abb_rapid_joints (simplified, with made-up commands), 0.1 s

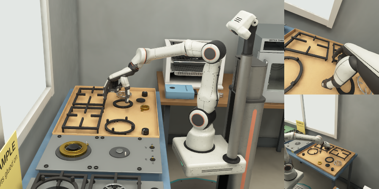R joints 43 -10 119 19 48 -45, 495 -243 890, 10 20 -98, 91 -42 1, 73, tips 21 2 177, 21 131 178, 9 61 106, -14 57 94, -30 55 85. Torso joints 289. Base. Camera 693 1607 1676, -17 -91 -38, -98 17 3
MoveAbsJ [42.5,-9.8,118.5,19.3,48.5,-44.9], v10, fine, tool0;
g_MoveTo 73.0;
Set_thumb [21.4,1.7,176.6];
Set_index [21.3,130.7,177.7];
Set_middle [9.2,61.4,105.6];
Set_ring [-13.7,57.0,94.0];
Set_little [-30.3,55.4,84.6];
Set_torso [289.1];
Set_base [0.0,0.0,0.0];

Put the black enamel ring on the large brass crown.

MoveAbsJ [50.2,-6.2,116.0,22.9,53.0,-56.0], v400, fine, tool0;
g_MoveTo 73.4;
Set_thumb [21.4,1.1,176.5];
Set_index [21.3,130.9,177.7];
Set_middle [9.2,61.4,105.7];
Set_ring [-13.7,57.0,94.1];
Set_little [-30.0,55.4,84.7];
Set_base [-0.1,-0.1,0.0];
